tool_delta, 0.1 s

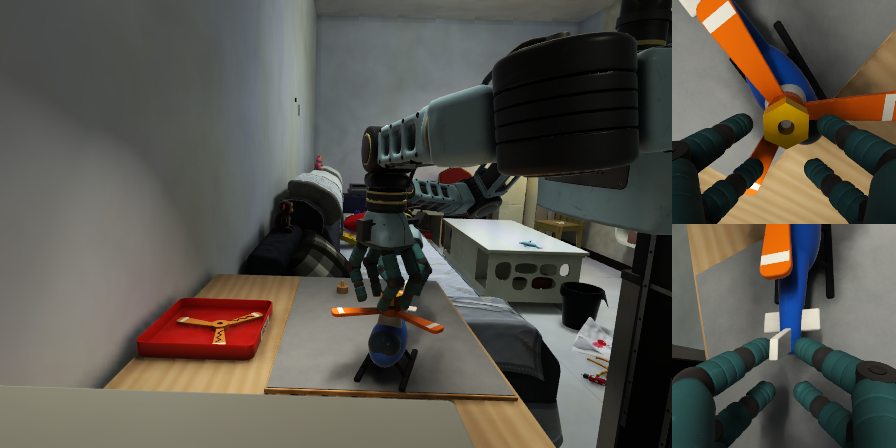R 145 260 769, 6 79 -62, -91 30 29, 13, tips 19 -15 131, 19 15 131, -19 15 131, -19 -15 131. L 76 220 604, 0 100 0, 59 0 -81, 44, tips 18 31 131, 19 -30 131, -19 -23 130, -19 23 130. Base. Camera 1114, 1 18 98, 100 -3 0

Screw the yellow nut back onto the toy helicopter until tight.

R500500500500500500499t500500500i500500501m500500500r500500500 L502511500500500440499t500499501i500500500m500494501r500505501
